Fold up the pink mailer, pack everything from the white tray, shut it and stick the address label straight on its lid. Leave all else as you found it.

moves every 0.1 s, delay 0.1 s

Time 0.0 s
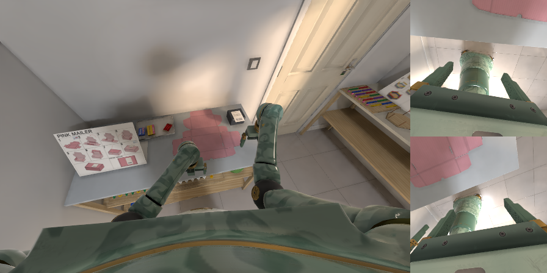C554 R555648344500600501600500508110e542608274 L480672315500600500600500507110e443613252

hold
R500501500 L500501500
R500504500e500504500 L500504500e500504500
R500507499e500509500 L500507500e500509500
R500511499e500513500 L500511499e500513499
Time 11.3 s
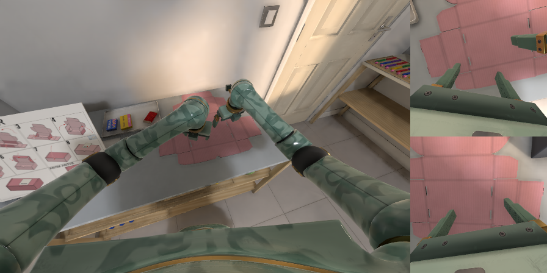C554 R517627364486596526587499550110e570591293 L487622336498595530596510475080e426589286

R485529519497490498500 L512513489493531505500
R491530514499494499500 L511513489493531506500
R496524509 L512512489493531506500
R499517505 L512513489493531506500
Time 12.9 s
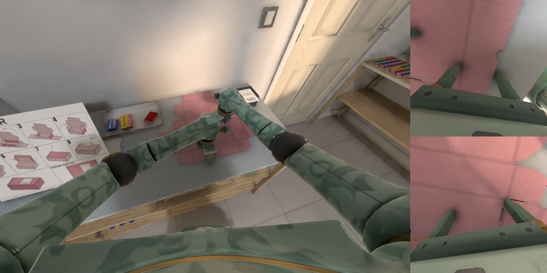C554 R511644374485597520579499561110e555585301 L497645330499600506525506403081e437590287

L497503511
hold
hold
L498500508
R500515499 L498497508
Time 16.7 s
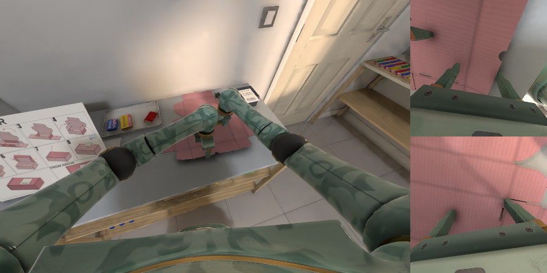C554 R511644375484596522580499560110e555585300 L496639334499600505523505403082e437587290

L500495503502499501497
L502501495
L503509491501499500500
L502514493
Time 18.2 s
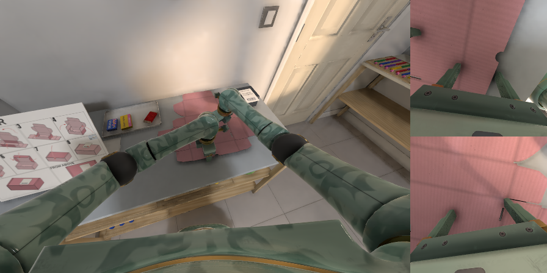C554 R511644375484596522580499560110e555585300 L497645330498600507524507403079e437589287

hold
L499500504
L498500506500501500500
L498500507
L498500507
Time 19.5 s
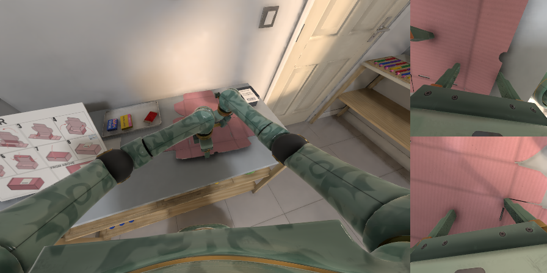C554 R511644375484596522580499560110e555585300 L495641334503600509522508403081e435588289

L496486516507499496500
L495483519509498496500
L493483521509498498500
L490485521507499499500
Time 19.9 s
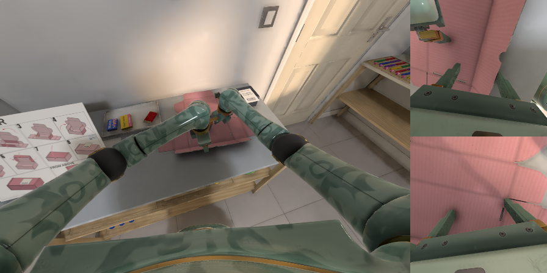C554 R511644375484596522580499560110e555585300 L494633339508598518523516404080e430587289

L486487519
L482490518
L480495519
L480499520
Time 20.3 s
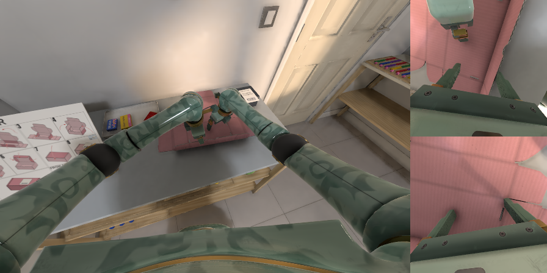C554 R511644375484596522580499560110e555585300 L489628346509597522523520405079e426584290

L481503520
L482506521
L486510523
L491512522
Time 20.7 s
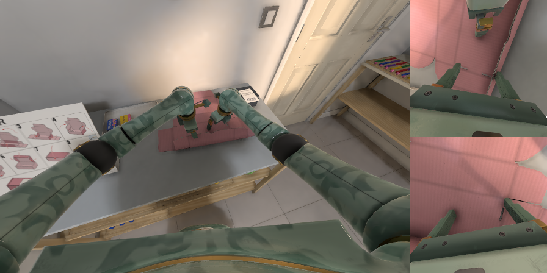C554 R511644375484596522580499560110e555585300 L481630354509597522524519405079e424582291

L496508514
L498503506502500500500
hold
hold
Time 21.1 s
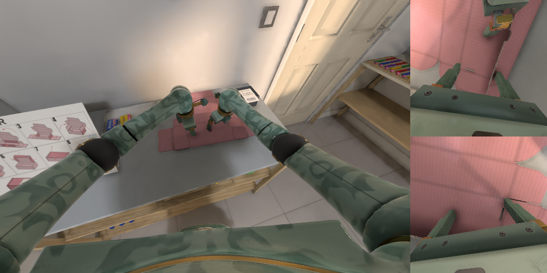C554 R511644375484596522580499560110e555585300 L480632359510597523524520405079e426581293

L491493494501501501500
L484484484500502501486
L486485473500501502500
L491489464500500503473
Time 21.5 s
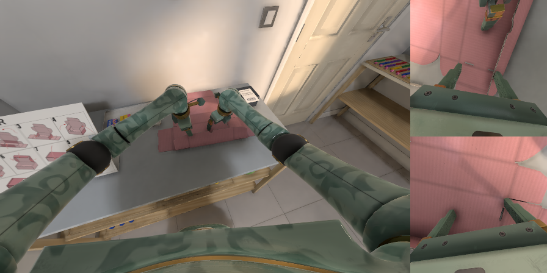C554 R511644375484596522580499560110e555585300 L476627353509597523522520405065e421582291

L493494458499500504500
L493496456498500505465
L492503456499499505500
L492512458499499505483
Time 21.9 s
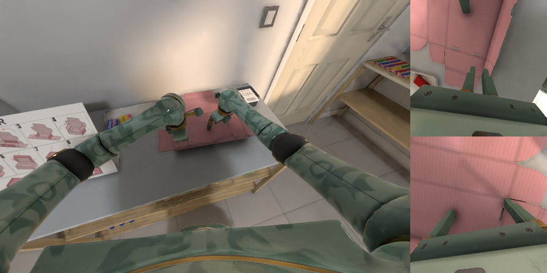C554 R511644375484596522580499560110e555585300 L473624335503597523521522405012e411584286

L494524469
L496533484499500502500
L496535497
L494531507499500501507
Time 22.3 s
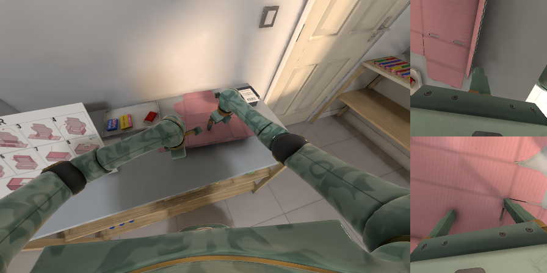C554 R511644375484596522580499560110e555585300 L470636324499597523521523405000e406589280

L490515516
L488499521500500500536
L495493521
L505495518500500500530
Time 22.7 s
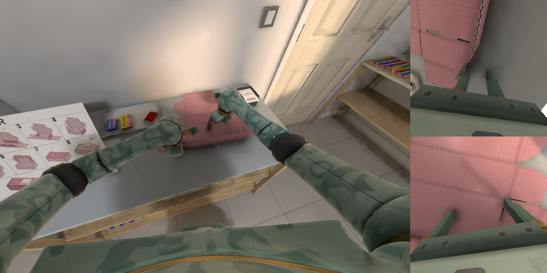C554 R511644375484596522580499560110e555585300 L466640331498597522521522405040e406590279

L516497516
L523499514500500500504
L528500511
L530501508
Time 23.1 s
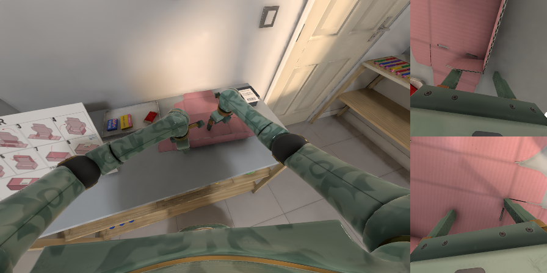C554 R511644375484596522580499560110e555585300 L474639337498598522521522405068e413588283

L530501504499500499500
L526500501497500499466
L515500500
hold
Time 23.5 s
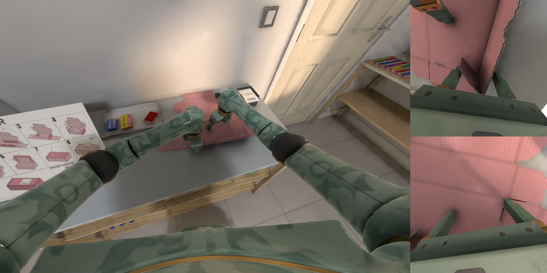C554 R511644375484596522580499560110e555585300 L485639339499598520521519404068e425588287

hold
hold
hold
hold
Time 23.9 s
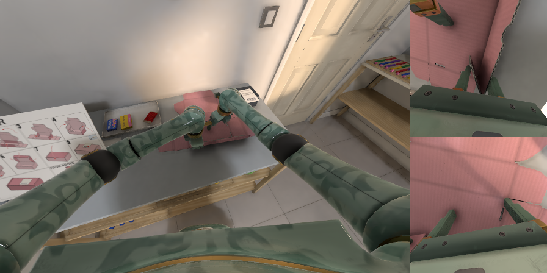C554 R511644375484596522580499560110e555585300 L486639339499598520521519404034e426588288

hold
L500501501499500500490
L500501501499500500490
L500500501500500500490
L501500501500500500490
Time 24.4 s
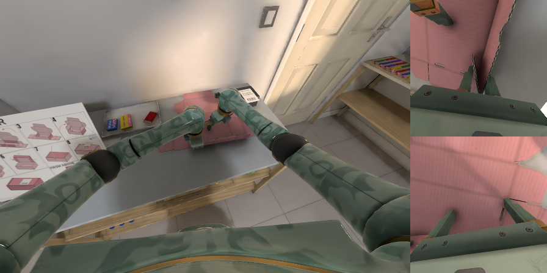C554 R511644375484596522580499560110e555585300 L486639339499598519521519404024e426588288

L501500501500500500493
L500500501500500500493
L500500503
hold
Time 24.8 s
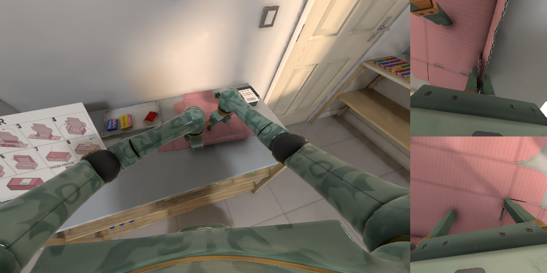C554 R511644375484596522580499560110e555585300 L486639338499598519521519404008e426588288

hold
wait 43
L500499503501500500527
L499495502501500500532
L497482501
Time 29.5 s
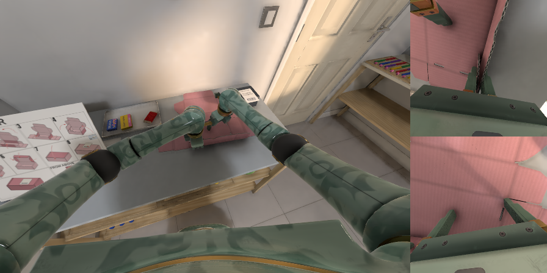C554 R511644375484596522580499560110e555585300 L486639338499598519521519404026e426588288

L495470499
L490461499500497499500
L483460502501492498492
L472475510502482496500
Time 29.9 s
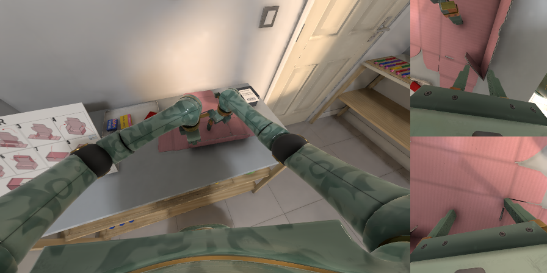C554 R511644375484596522580499560110e555585300 L482625338500598521525520405040e422584290

L464494516503472494489
L460504520504468493500
L462507522505467493493e482507488
L468509526505467493500
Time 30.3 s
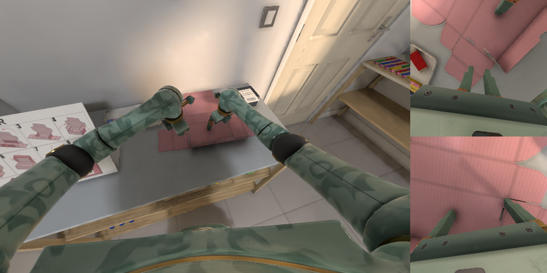C554 R511644375484596522580499560110e555585300 L466622345499597526563521425017e411582288

L474512531506468492494
L477514534506468491500
L479515535506468491496
L480515537507468491500
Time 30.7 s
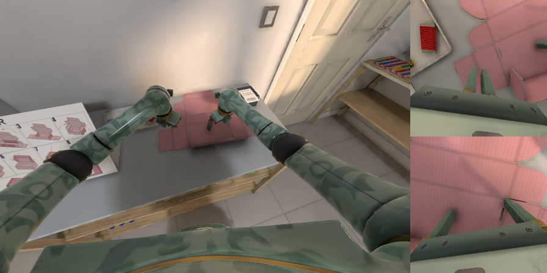C554 R511644375484596522580499560110e555585300 L455627358497595532593515466004e409584285

L482516536507469491495
L483519533506472492500
L486522529506476493500
L494524518504485496500
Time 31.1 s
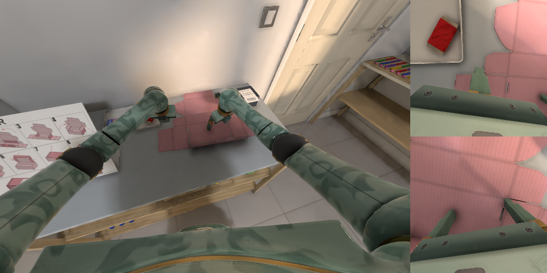C554 R511644375484596522580499560110e555585300 L447635373493592538599503512000e416584288

L501522507
L503516502
L503510501501500500500
L503507501
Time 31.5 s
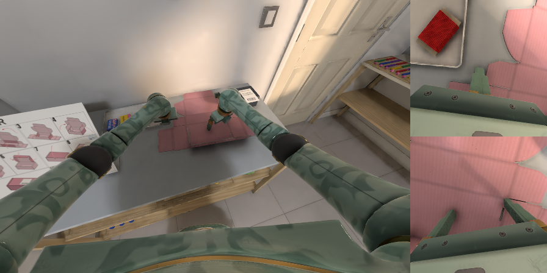C554 R511644375484596522580499560110e555585300 L446643376491591540598500521000e421585289

L503506501
L505504502
L507502502
L509501503
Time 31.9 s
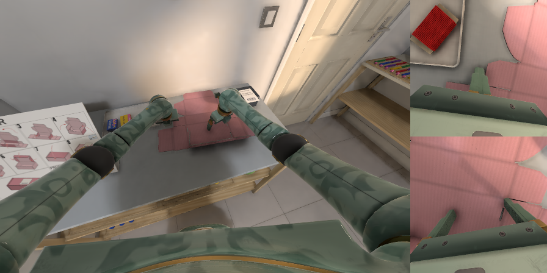C554 R511644375484596522580499560110e555585300 L448645376491591540598500521000e422585289

L509501503
hold
hold
L505497502
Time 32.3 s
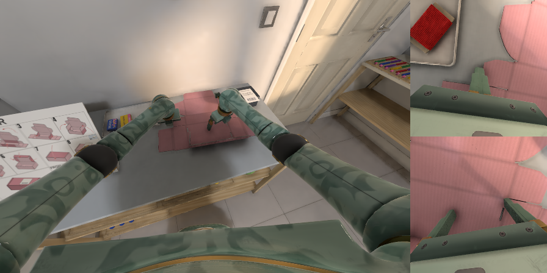C554 R511644375484596522580499560110e555585300 L449645377491591540598501521000e425585290

L505493502
L507489502
L508488502
L510487503
